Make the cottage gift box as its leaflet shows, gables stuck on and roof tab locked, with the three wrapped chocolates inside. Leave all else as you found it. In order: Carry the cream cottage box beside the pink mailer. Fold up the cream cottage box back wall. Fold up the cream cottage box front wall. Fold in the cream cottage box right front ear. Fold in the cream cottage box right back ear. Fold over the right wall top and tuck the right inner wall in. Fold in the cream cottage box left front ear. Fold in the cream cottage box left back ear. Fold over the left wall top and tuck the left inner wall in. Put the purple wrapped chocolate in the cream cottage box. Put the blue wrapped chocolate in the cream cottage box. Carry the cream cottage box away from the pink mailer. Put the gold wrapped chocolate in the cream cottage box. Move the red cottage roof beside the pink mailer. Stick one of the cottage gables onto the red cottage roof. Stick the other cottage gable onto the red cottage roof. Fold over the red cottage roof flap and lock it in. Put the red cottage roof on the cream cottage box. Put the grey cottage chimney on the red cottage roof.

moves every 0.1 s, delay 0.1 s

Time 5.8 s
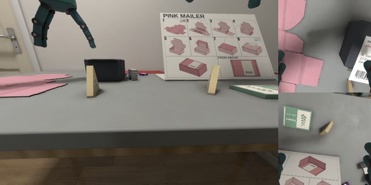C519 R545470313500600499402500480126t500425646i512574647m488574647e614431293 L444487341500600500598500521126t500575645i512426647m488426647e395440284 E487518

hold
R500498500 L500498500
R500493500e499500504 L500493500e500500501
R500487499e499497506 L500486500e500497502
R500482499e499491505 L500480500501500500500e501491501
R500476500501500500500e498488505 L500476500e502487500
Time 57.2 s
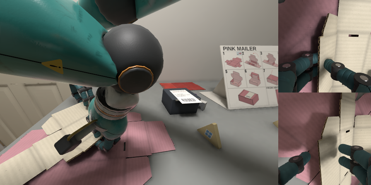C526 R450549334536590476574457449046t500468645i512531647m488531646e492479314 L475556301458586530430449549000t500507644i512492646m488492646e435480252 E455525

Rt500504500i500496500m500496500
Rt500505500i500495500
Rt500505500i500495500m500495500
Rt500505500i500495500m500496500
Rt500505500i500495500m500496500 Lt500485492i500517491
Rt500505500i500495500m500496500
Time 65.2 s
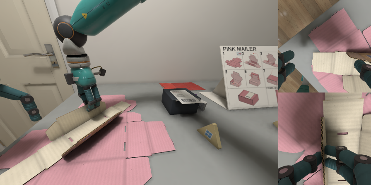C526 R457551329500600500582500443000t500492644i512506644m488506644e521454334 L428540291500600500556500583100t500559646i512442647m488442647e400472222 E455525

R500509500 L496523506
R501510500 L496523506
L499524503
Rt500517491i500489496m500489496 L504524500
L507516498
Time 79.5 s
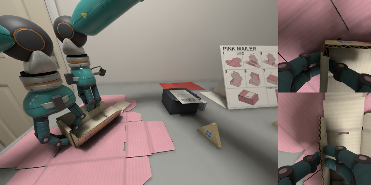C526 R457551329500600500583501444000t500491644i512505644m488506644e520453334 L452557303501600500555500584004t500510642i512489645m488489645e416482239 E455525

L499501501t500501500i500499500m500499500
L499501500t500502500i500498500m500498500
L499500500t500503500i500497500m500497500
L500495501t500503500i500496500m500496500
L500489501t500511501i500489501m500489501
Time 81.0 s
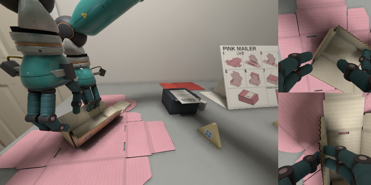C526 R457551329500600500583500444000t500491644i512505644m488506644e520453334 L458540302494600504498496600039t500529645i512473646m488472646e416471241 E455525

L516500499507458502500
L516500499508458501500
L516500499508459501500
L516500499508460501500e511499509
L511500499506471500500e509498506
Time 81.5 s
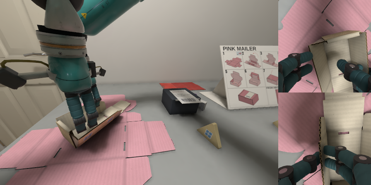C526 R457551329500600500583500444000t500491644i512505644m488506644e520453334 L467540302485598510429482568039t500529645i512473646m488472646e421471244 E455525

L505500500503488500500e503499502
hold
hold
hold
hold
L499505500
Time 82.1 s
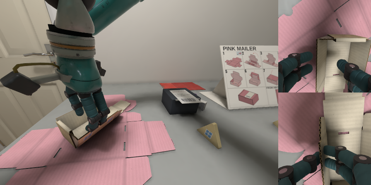C526 R457551329500600500583500444000t500491644i512505644m488506644e520453334 L469540301483598511418479554039t500529645i512473646m488472646e423471246 E455525

L499511500
L500513500
L501513500
L500513500500499500500
L500513500
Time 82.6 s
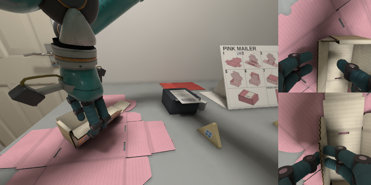C526 R457551329500600500583500444000t500491644i512505644m488506644e520453334 L470545301483598511418480554039t500529645i512473646m488472646e423474246 E455525

L500512500
L500512500
L500508500
hold
hold
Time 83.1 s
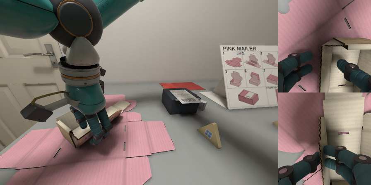C526 R457551329500600500583500444000t500491644i512505644m488506644e520453334 L470551301483598511418480553039t500529645i512473646m488472646e424477246 E455525

Lt500497500i500503500m500504500
Li500504500
Lt500496500i500504500m500504500
Lt500496500i500504500m500504500
Rt500518491i500489496 Li500504500m500504500
Lt500497500i500504500m500504500
Lt500497500i500504500m500504500
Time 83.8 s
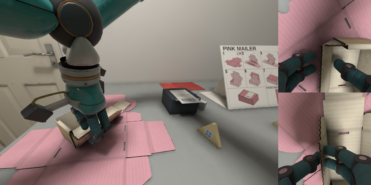C526 R457551329500600500583501444000t500491644i512505644m488506644e520453334 L470551301483598511418479553028t500523645i512479646m488479646e424477246 E455525

Lt500497500i500504500m500504500
Lt500497500i500504500m500504500
Lt500497500i500504500m500504500
Lt500497500i500504500m500504500
Lt500497500i500504500m500504500
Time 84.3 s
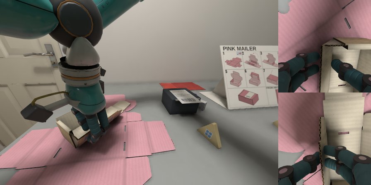C526 R457551329500600500583500444000t500491644i512505644m488506644e520453334 L470551301483598511418479553017t500519645i512484646m488484646e424477246 E455525

Lt500497500i500504500m500504500
Lt500497500i500504500m500504500
Lt500497500i500504500m500504500
Lt500497500i500504500m500504500
Lt500497501i500504500m500505500
Lt500497501i500505500m500501500
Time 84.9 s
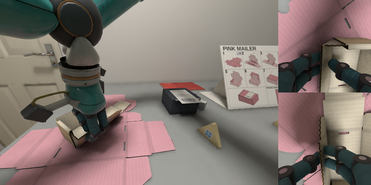C526 R457551329500600500583501444000t500491644i512505644m488506644e520453334 L470551301483598511418480553007t500514645i512490646m488490647e424477246 E455525

Lt500496501i500499500m500499500
Lt500495500
Lt500494500
Lt500493496i500508497m500507497
Lt500486491i500515494m500514494
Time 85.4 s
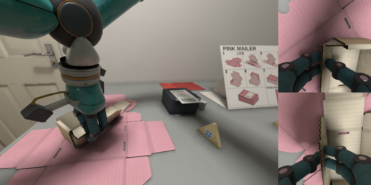C526 R457551329500600500583500444000t500491644i512505644m488506644e520453334 L470551301483598511418479553002t500509646i512490647m488490647e424477246 E455525

Lt500480487i500519491m500518491
Li500517492m500516492
L499500500i500516493m500515493
L496499502498500497500t500481489
L492498505496500493500
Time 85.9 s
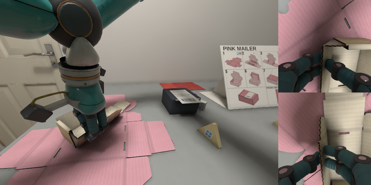C526 R457551329500600500583501444000t500491644i512505644m488505644e520453334 L469551301483598511418480553000t500508644i512493646m488493646e424477246 E455525

L489498506495500492500
L488499507495500492500
L488501507495500492500
L489502507495500493500
L492503505497500496500
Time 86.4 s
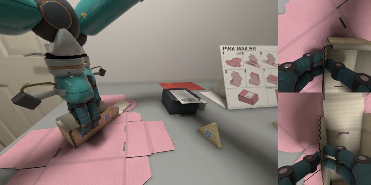C526 R457551329500600500583501444000t500491644i512505644m488505644e520453334 L465549304498600501416497554000t500508644i512493646m488493645e421479244 E455525

hold
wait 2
R501504500t500510496i500494498m500494498
R499502500t500499500i500499500m500499500
R499500501t500499500i500501500m500501500
R499497501500500500500t500498500i500503500m500503500
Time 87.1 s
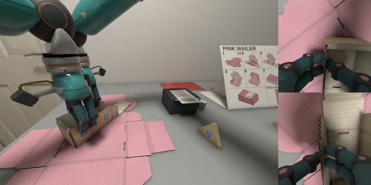C526 R457551329500600500583500444000t500490645i512505644m488506644e520453334 L464549305501600500416501554000t500508644i512494646m488494645e421480244 E455525

R500491500t500497500i500504500m500504500
R500483500t500492500i500510501m500509501 L499503500
R500475500t500490500i500511502m500510502
R500470500t500491500i500510502m500509502
R500480500t500497500m500506501
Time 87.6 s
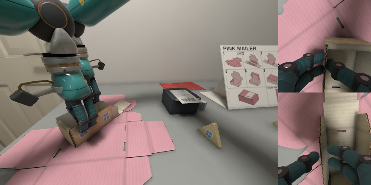C526 R457544329500600500582500443016t500481645i512514645m488514645e522449334 L464549305500600500416500554000t500508644i512494646m488494645e421479244 E455525

Ri500504501m500504501 L500503500500500500500
hold
hold
R500501501
hold
R502500505500492500500t500492500i500509500m500509500 L500503499
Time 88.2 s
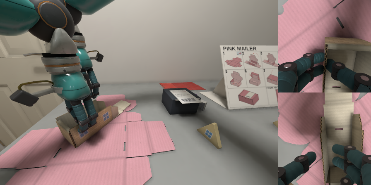C526 R457538329500600500583500444026t500478645i512521647m488520647e523446334 L464549305501600500416501554000t500508644i512494646m488494645e421479244 E455525

R507500514500477499500t500483500i500517500m500518500 L501504499
R511499520500467499500t500476501i500524500m500524500 L502505499
R512498522500464500500t500474500i500527500m500527500e515503506 L501507499
R512499522500463500500t500479500i500523500m500522500e515503506 L501508499
R512499522500463500500t500487499i500514499e514504506
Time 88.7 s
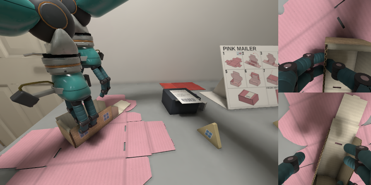C526 R461538336500600500599500483073t500454646i512544647m488544647e528448336 L464550305500600500416500554000t500508644i512494646m488494645e421480244 E455525

R512500522500463499500 Lt500482490i500516492m500513494
R511497523500463500500
R511498523500463500500t500499500
R511499522500463500500
R510502520500465500500
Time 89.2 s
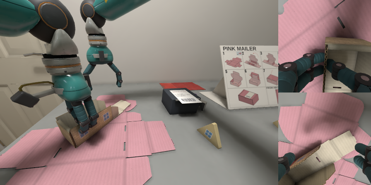C526 R468537348500600500586500551099t500442645i512558647m488557647e536451339 L464550305500600500416500554000t500508644i512494645m488494645e421480244 E455525

R510507518500469500500
R507508513500478500500
R502505506500490500500
hold
hold
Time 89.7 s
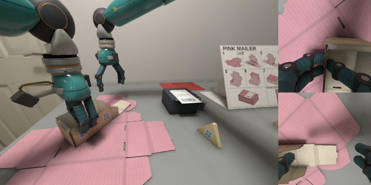C526 R472539356500600499554500584100t500441645i512558646m488557647e540455341 L464550305500600500416500554000t500508644i512494645m488494645e421480244 E455525

hold
R498510501 L500509500
R496520501e491507499 L499510500
R495525500 L499511500
R494523500 Lt500480489i500515493m500514494
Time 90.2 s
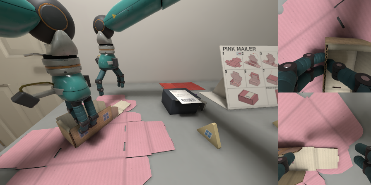C526 R471545356500600499554500584100t500441645i512558646m488557647e538457341 L464550305500600500416500554000t500508644i512494645m488494645e421480244 E455525

R498525499 L500510499
R501524498
R505517496
R508508494
R510503494
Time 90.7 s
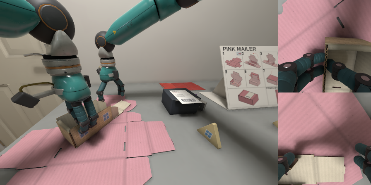C526 R471556354500600499554500584099t500441645i512558646m488557647e535463341 L464550305501600500416500554000t500508644i512494645m488494645e421480244 E455525

R511501493
R510500493
R508499492
R505499490
R502499488500500500500t500499500
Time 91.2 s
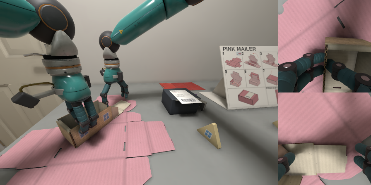C526 R476556350500600499555500584099t500442645i512558646m488557647e540461341 L464550305501600500416500554000t500508644i512494645m488494645e421480244 E455525

R499500487
R497500488t500498500
R494500488
R492500489t500498500
R493500493t500498500
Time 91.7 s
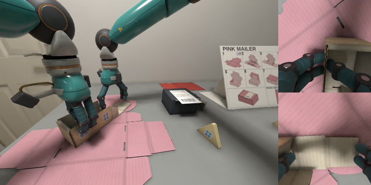C526 R475555343500600499555500584099t500442646i512558646m488557647e540460341 L464550305500600500416500554000t500508644i512494645m488494645e421480244 E455525

R495500497t500498500
hold
hold
hold
Rt500498499
hold
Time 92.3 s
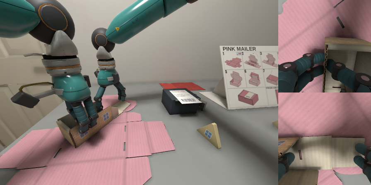C526 R474555341500600500554500584100t500441646i512558646m488557647e538460341 L464550305500600500416500554000t500508644i512494645m488494645e421480244 E455525

R499501502
hold
hold
Rt500500499
Rt500501500
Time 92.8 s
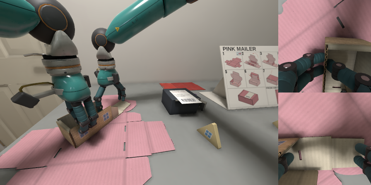C526 R474555341500600500554500584101t500440645i512558646m488557647e538460341 L464550305500600500416500554000t500508644i512494645m488494645e421480244 E455525

R500500501
R505496504
R511491507
R516484508
R520479507e522482500
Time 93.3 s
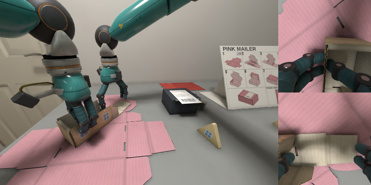C526 R477552343500600500554500584099t500441645i512558646m488557647e541459341 L464550305501600500416500554000t500508644i512494645m488494645e421480244 E455525

R526482503e526483500
R531491498
R529504494
R520513492
R508522494
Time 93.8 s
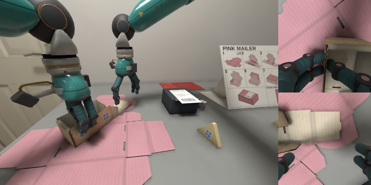C526 R491547342500600500555500584100t500441645i512558646m488557647e555452341 L463550305500600500416500554000t500508644i512494645m488494645e420480244 E455525

R498525499
R493518503
R491508506
R490502507
R489501507
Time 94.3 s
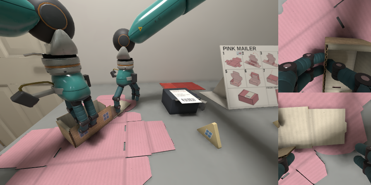C526 R490555342500600499554500584100t500441645i512558646m488557647e553457342 L464550305500600500416500554000t500508644i512494645m488494645e421480244 E455525

R487500506
R486500504
R486500501
R487500498
R488500495t500499500
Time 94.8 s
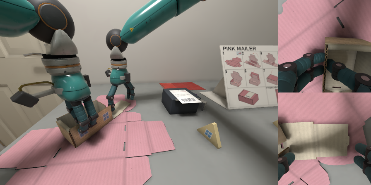C526 R483555344500600499554500584099t500442645i512558646m488557647e547458342 L464550305500600500416500554000t500508644i512494645m488494645e421480244 E455525

R489500493
R490501490
R493501490t500499500e490497498
R496500492
R498500495t500498500
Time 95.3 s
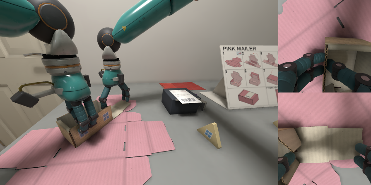C526 R478555340500600499555500584099t500442646i512558646m488557647e542458342 L464550305500600500416500554000t500508644i512494645m488494645e421480244 E455525

R499501498
hold
hold
hold
R500496502t500508500i500491500m500493499 L500509499
R501490504t500512500i500488500m500489500 L500508499
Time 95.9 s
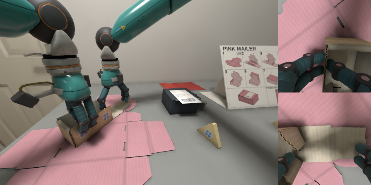C526 R478555339500600499555500584099t500441646i512558646m488557647e541458341 L464550305501600500416500554000t500508644i512494645m488494645e421480244 E455525

R501484509498500501500t500511500i500488500m500489500
R502480515495500503500t500507500i500488500m500488500
R507483524492500505500t500504500i500488500m500488500
R513490530489500507500t500504500i500488500m500488500
R518497534487500508500t500506500i500495500m500495500
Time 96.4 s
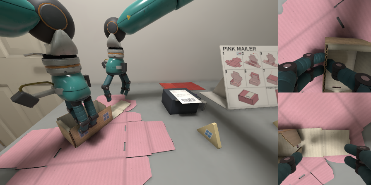C526 R480546346495599491554511583068t500454646i512539646m488539647e548455342 L464550305501600500416500554000t500508644i512494645m488494645e421480244 E455525

R521500535487500508500t500508500i500495500m500495500
R521503535487500509500i500499500m500499500
R520506534487499509500t500505499i500494499m500493499 L500507499500500500500
R518509530487499508500t500503500i500498500m500498500 L499504498502500499500
R514511523488500507500t500505500i500497500m500496500 L498500497504500497500
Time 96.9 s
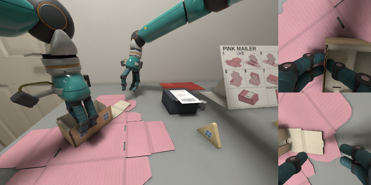C526 R491547364479592467550540577051t500463645i512532646m488532646e559464343 L464550305501600501416500554000t500508644i512494645m488494645e421480244 E455525

R508512514490500506500t500512498i500492499m500492499 L497499495507500495500
R503513506492500505500t500502500i500499500m500499500 L496498493510500494500
R500512499494500504500i500503500m500503500 L496498492511500493500
R498510496495500503500i500505501 L496498493511500493500
R496506493497500502500 L497499495509500494500
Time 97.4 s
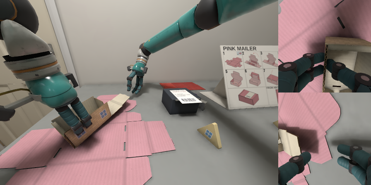C526 R494552368469582452545557569045t500468645i512530646m488530646e556476343 L462548302511598517416500554000t500508644i512494645m488494645e411481234 E455525

R494503489 L498500496506500496500
R493501487e502494501
R492501487
R493499489 L501502501498500501500
R494498490 L502502503495500503500
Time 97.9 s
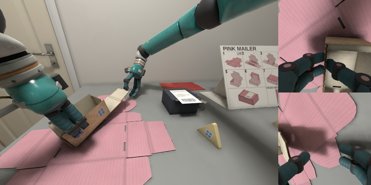C526 R490553362468581451544559568048t500467645i512532647m488532646e557475343 L461548301516596524416500554000t500508644i512494645m488494645e406484228 E455525

R494495491501500499500 L503503505492500505500
R494495490503500498500 L504504507490500506500
R494495490505500496500 L504504507489500507500
R494495490507500495500 L504505506489500507500
R493494490508499495500 L503507505491500505500
